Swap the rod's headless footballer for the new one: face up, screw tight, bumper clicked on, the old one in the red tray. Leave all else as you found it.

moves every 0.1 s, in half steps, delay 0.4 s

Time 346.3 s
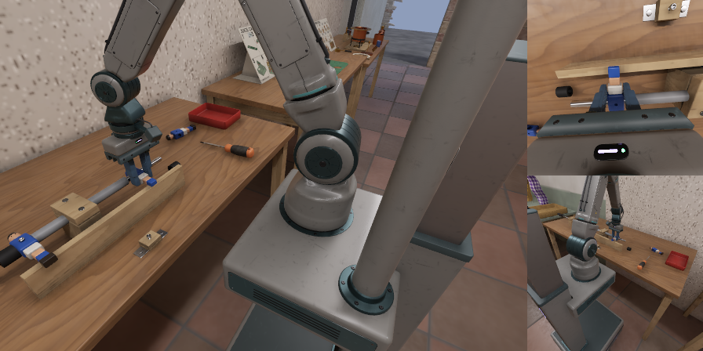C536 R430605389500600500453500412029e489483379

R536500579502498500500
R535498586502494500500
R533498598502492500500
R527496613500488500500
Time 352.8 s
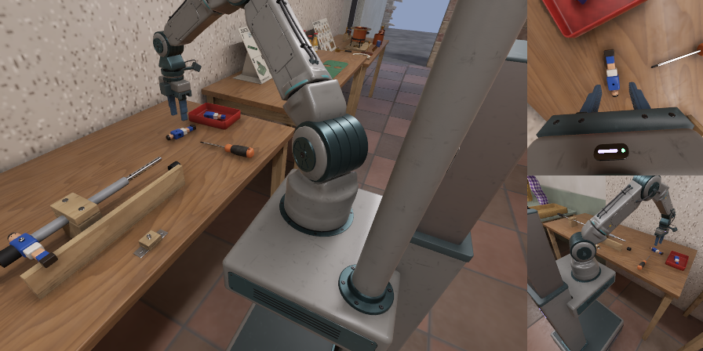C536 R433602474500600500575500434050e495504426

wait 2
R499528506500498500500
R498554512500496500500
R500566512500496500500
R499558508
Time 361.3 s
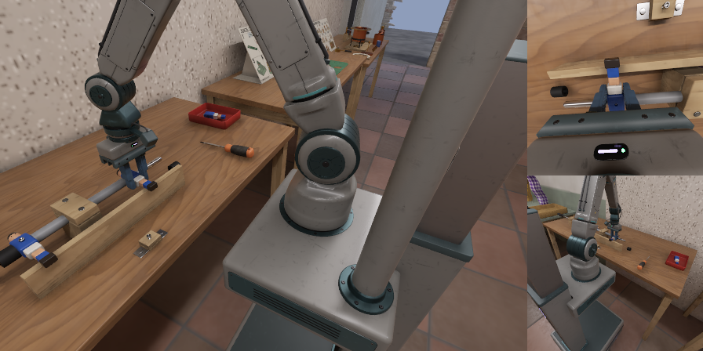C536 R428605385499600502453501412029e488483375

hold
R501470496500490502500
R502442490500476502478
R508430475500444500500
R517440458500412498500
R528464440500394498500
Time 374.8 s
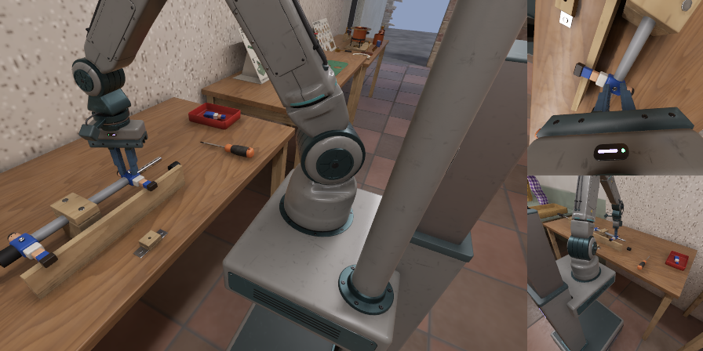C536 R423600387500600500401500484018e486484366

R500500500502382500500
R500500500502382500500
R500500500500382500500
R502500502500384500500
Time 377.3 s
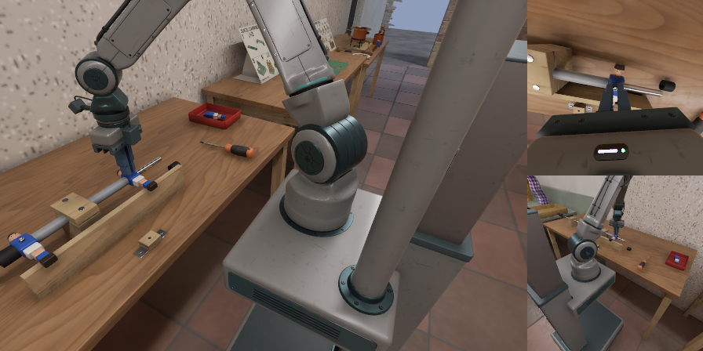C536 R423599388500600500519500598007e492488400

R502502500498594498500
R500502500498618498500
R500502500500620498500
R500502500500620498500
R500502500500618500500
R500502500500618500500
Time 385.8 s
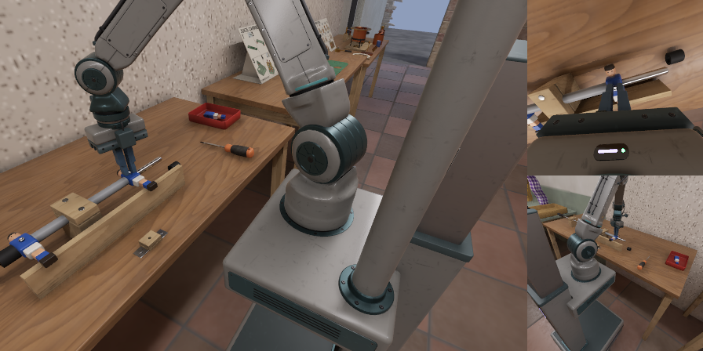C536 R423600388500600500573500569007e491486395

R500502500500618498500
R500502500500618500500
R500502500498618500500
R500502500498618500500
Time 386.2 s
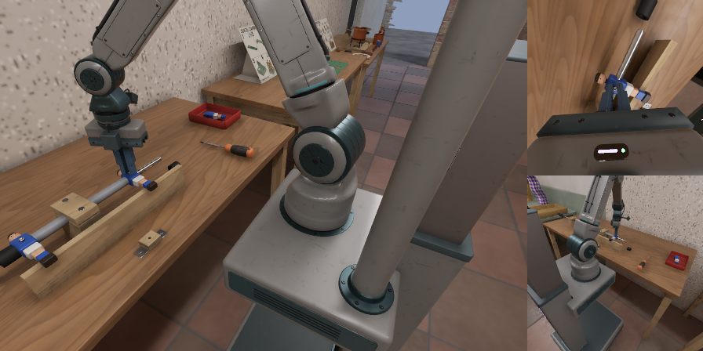C536 R423600388500600500600500491007e490484388

R500502500500618498500
R500502500500618498500
R500502500500618500500
R500502500500618500500
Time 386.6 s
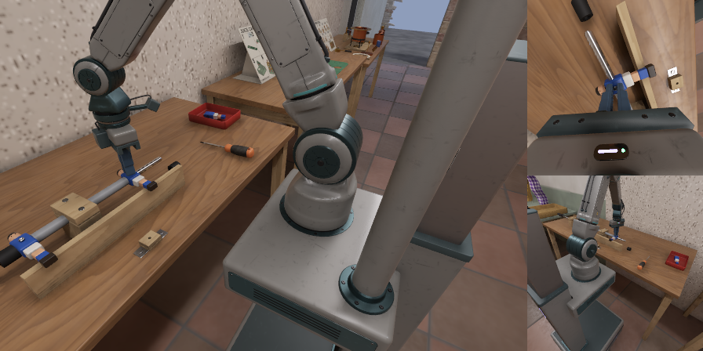C536 R423600388500600500559500419007e489483381

R500502500500618500500
R500502500500618500500
R500502500500616500500
R500502502500616500500
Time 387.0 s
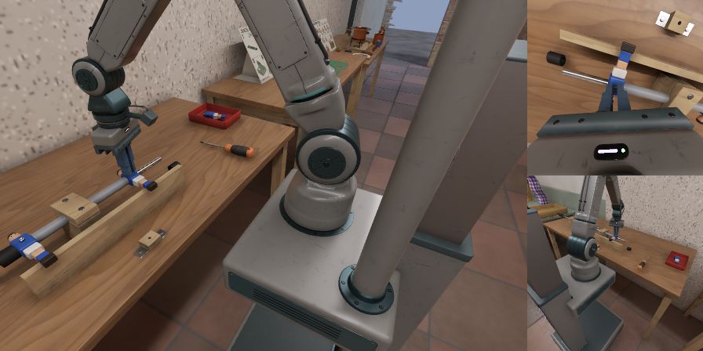C536 R423600387500600500479500402007e488483375

R500502502500618502500
R500502502500618502500
R500502502500618500500
R500502502500618500500
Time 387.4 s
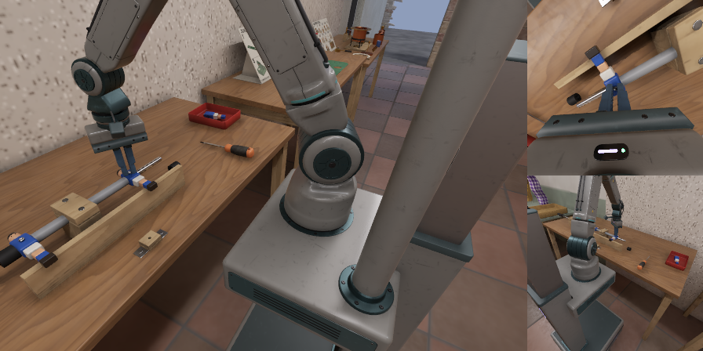C536 R423600387500600500413500450007e486483369

R500502502500618500500
R500502502500618500500
R500502502500618500500
R502502502500618502500
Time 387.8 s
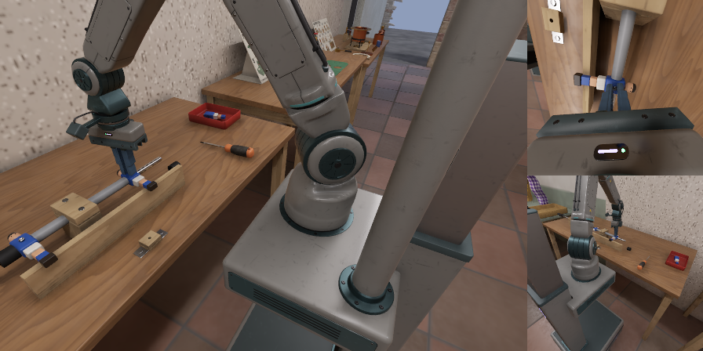C536 R423600387500600500405500532007e485484363

R502502502502618502500
R502502502502610500500
R502502500500570498500
R502502500500528500500
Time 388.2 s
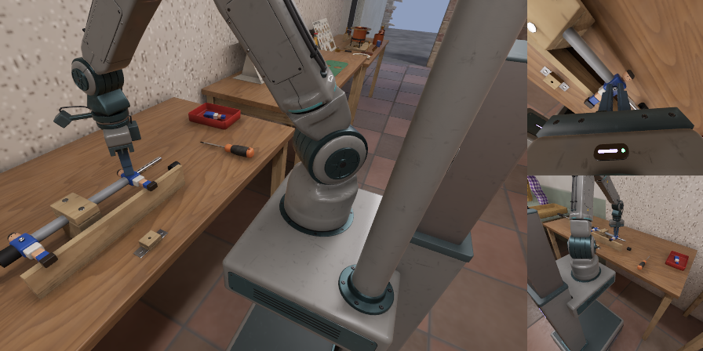C536 R423600387500600499461501592007e483485357

hold
hold
R502502500500498498510
hold
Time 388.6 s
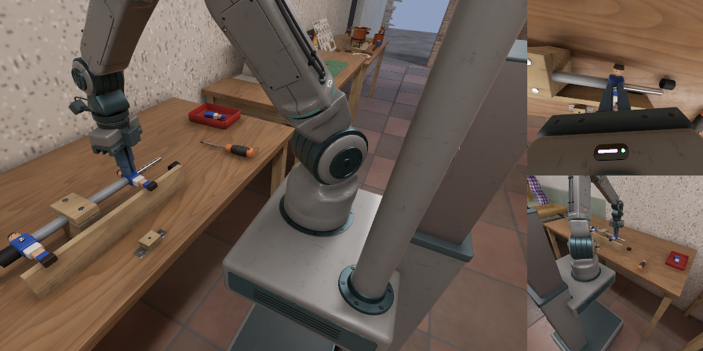C536 R423600387500600500523500597007e482487350

hold
hold
R500500500500492500500
R500500500500452500500
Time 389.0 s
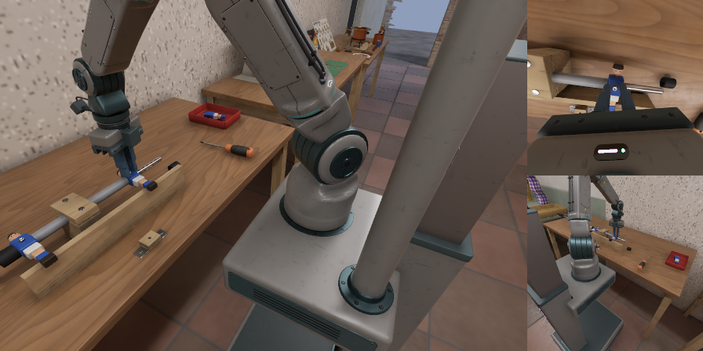C536 R423600387500600500524500597017e482487350

R500500500500410500500
R500498502500386500500
R500498502500382500500
R500498500500382500500
R500500500500382498500
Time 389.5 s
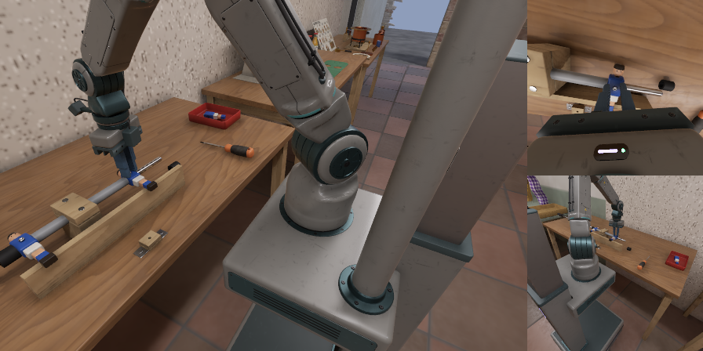C536 R423600387500600500511500599017e482487351

R500500500500382498500
R500500500500382500500
R500500500500384500500
R500500500500384500500
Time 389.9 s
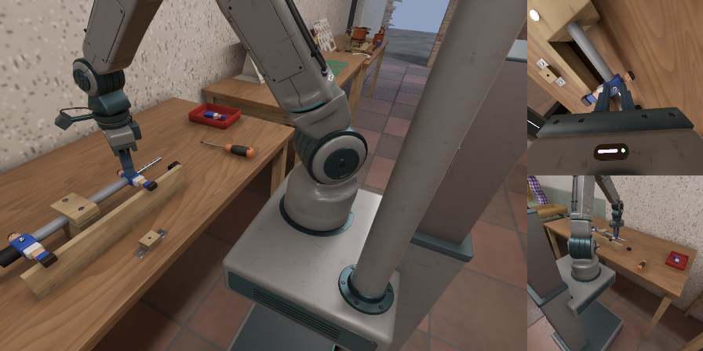C536 R423600387500600500434500575017e484485359

R500500500500382500500
R500500500500382500500
R500500500500382500500
R500500500500382500500
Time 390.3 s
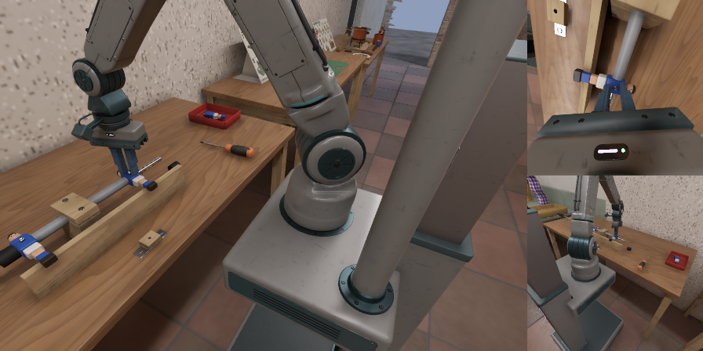C536 R423600387500600500400500501017e485484365

R500500500500382500500
R500500500500382500500
R500500500500382500500
R502500500502384500500
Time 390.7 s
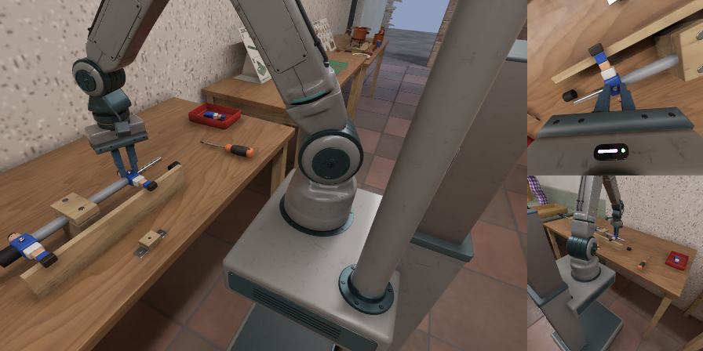C536 R423600387500600500433500426017e487483371

R502498500502384500500
R500500500500382500500
R498500500500382500500
R500500500500382500500
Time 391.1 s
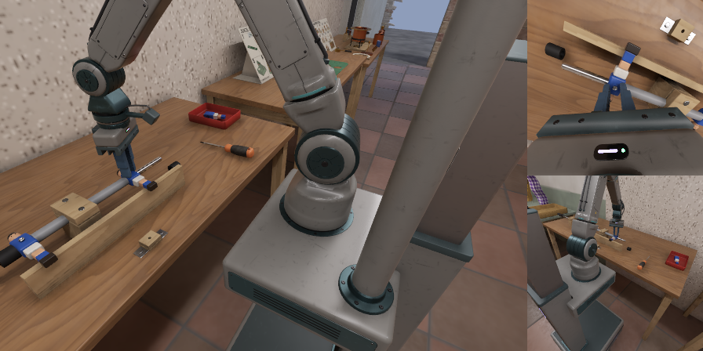C536 R423600388500600500521500402017e488483379

R500498500500382502500
R500500500500382502500
R500500500502384500500e504506525
R502500500502384500500
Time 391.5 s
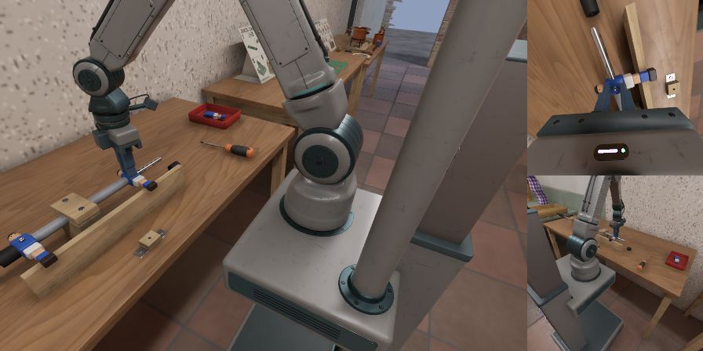C536 R423600388500600500581500442017e489484384

R500500500500382502500
R500500500500382502500
R500500500500382500500
R500498498500390500500
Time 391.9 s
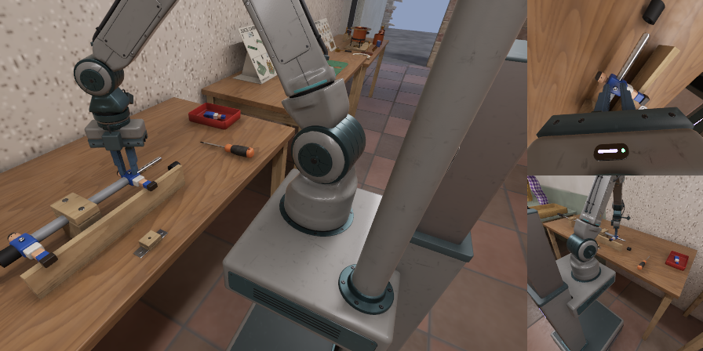C536 R423600388500600500598500522017e490485390

R500500500500430502500
R500500502500472502489
hold
R500500500
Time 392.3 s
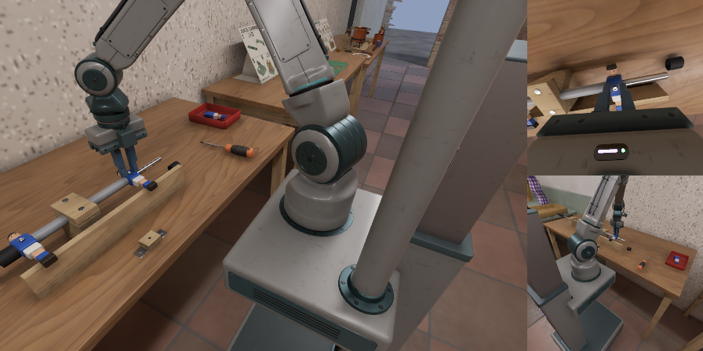C536 R423600388500600500548500588017e491487397

hold
hold
R500500500500500500497
hold
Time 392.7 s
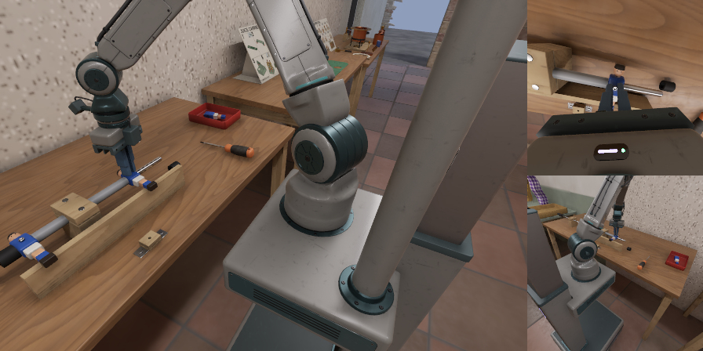C536 R423600388500600500518500598008e492488401

hold
R500500500500550500500
R500500500500600498500
R500500500500622498500
R500500500498624498500
R500500500498624500500
R500500500500624500500
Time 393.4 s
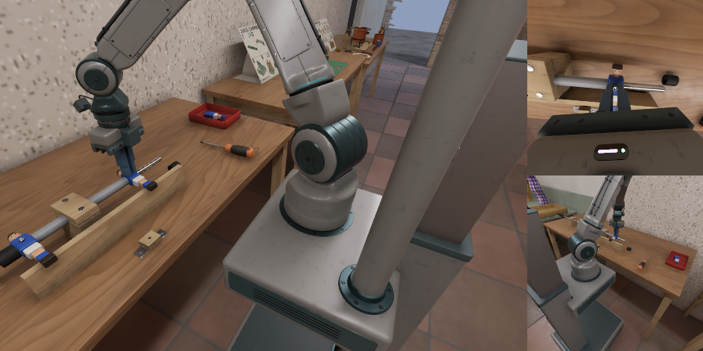C536 R423600388500600500540500592007e492488399

R500502500500624498500
R500502500500624498500
R500502500500624498500
R500502500500624500500
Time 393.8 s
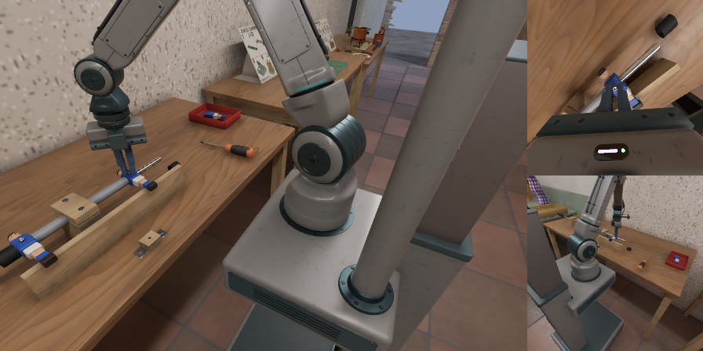C536 R423600388500600499596500527007e491485391

R500502500500624500500
R500502500498622500500
R500502500498622500500
R500502500500624500500
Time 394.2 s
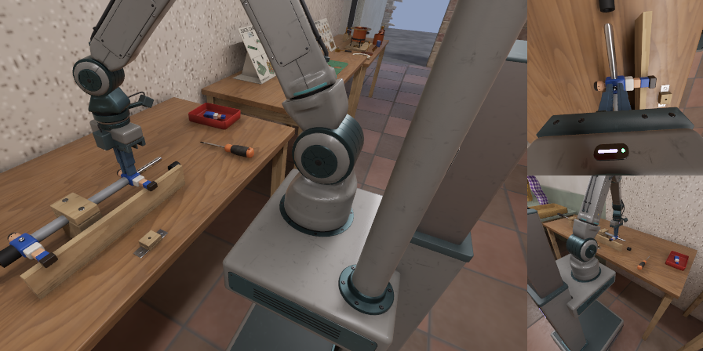C536 R423600388500600500582500442008e489484384

R500502500500624498500
R500502500498624498500
R500502500498624500500
R500502500500624500500
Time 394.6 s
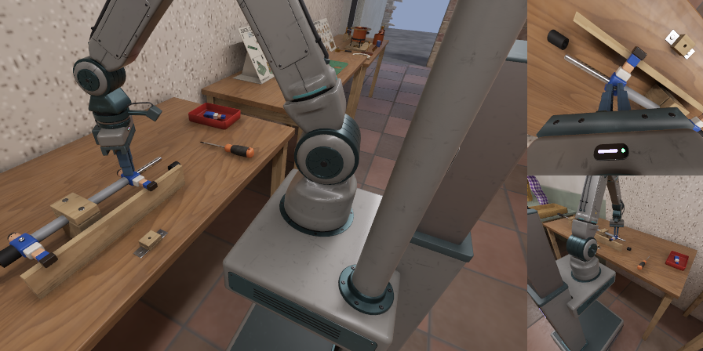C536 R423600388499600500508500400008e488483378

R500502500500624500500
R500502500500624500500
R500502500500624500500
R500502500500622500500
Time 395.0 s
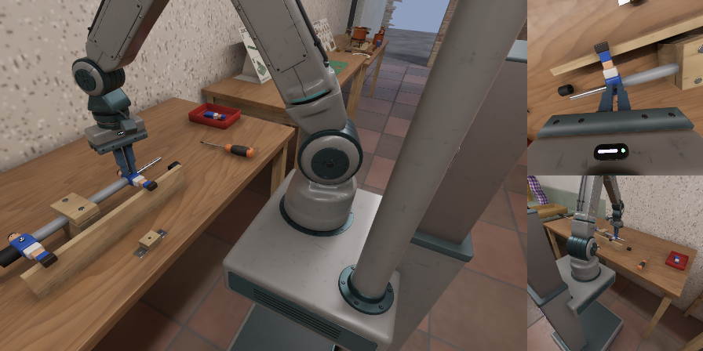C536 R423600387500600500427500431007e487483371

R500502500500622500500
R500502500500624500500
R500502500500624500500
R500502502500624500500
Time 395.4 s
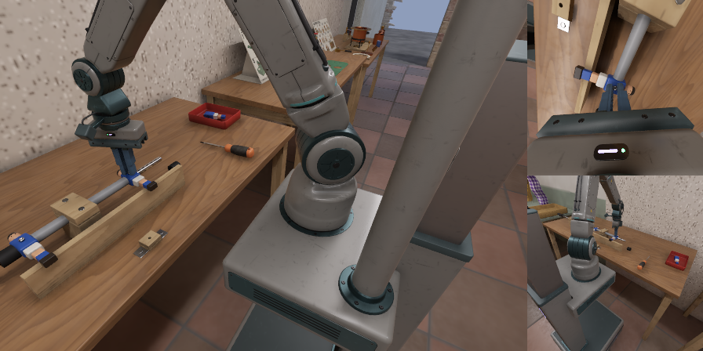C536 R423600387500600500401500513007e485484365

R500502502500624502500
R500500502502616502500
R500500500502574500500
R500500500500530500500
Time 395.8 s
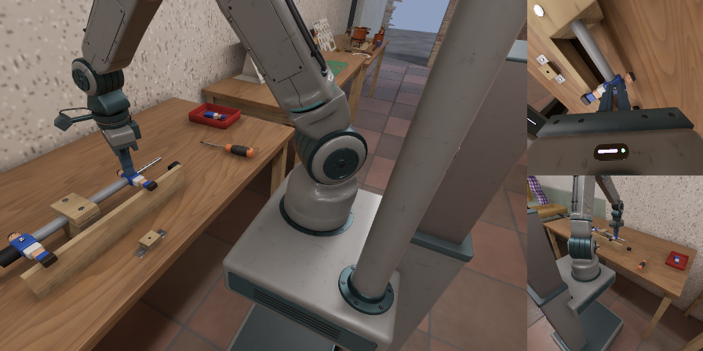C536 R423600387500600500457501590007e483485357

hold
hold
R500500500500498500513
hold
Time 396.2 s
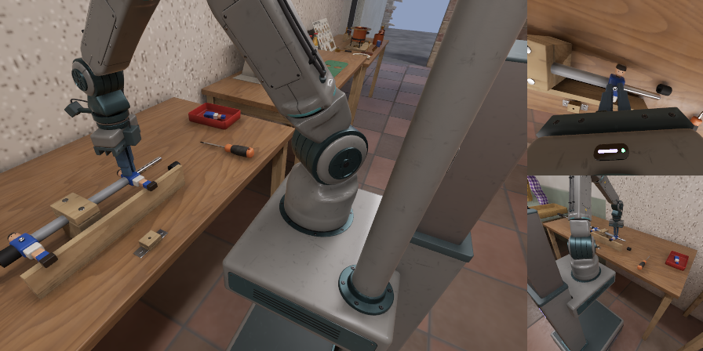C536 R423600387500600500510500599007e482487352

hold
hold
hold
hold
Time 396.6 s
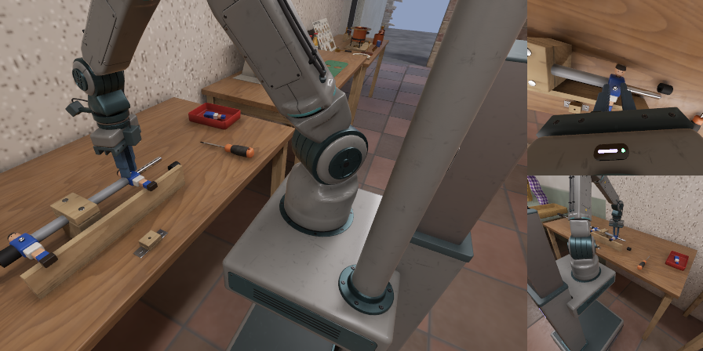C536 R423600387500600500511500599020e482487352

R505472507500502500500
R516448517500506500536
R544456545500510500500
R570488574500512498500
R583508592500512498500
R585514592500512500500
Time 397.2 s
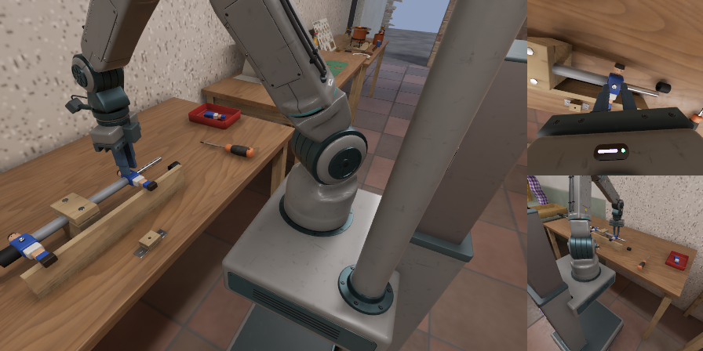C536 R423596388500600500512500599021e483486352

R587514590502512500500
R587516590502512500500
R587516592500514498500
R585516592500514498500
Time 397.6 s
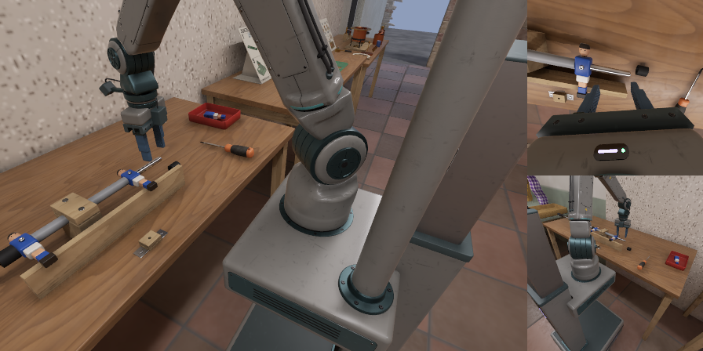C536 R438594403500600500520500598056e490481358

R585516590500514500500
R585516590500512500500
R585516588500512498500
R578516583502512498500
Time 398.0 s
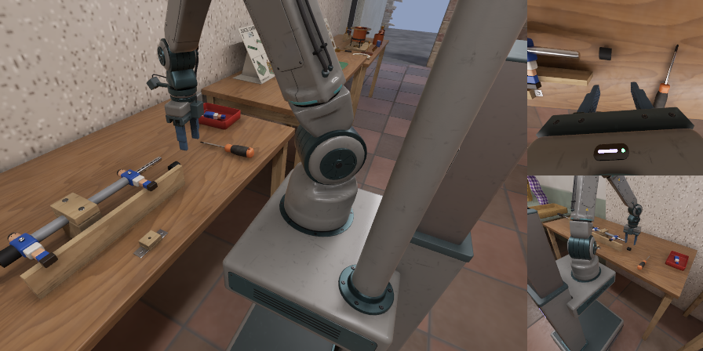C536 R456597421500600500529500596056e493480366

R563512564502510500500
R544508545500506500500
R521504523
hold
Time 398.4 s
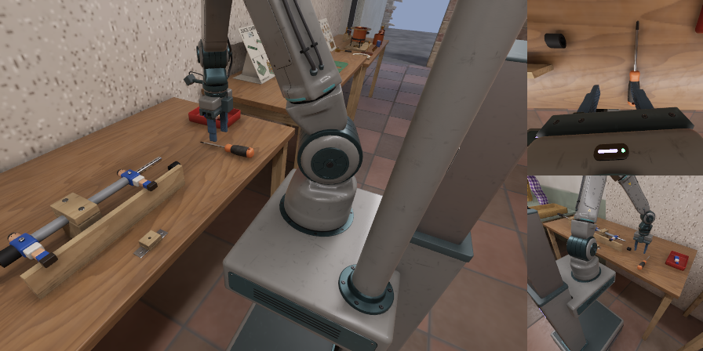C536 R475601442500600500539500592056e492482380

R500500500
hold
hold
hold
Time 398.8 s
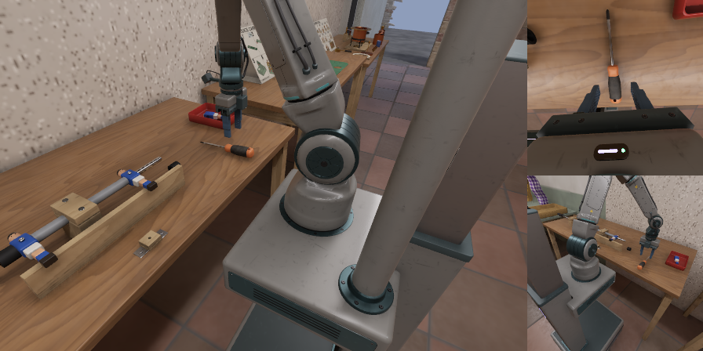C536 R481602448500600499541501591056e491483385

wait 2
R513514492
R529532482
R536544479
R531546483500498500500
R520546487
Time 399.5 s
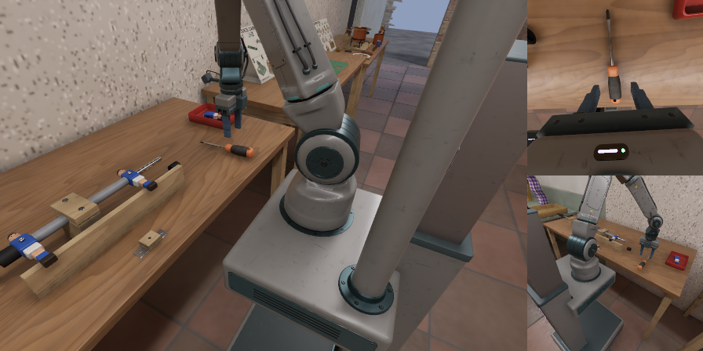C536 R481602448500600500541500591056e491483385

R509544493
R503540496
R502534498
R502520500
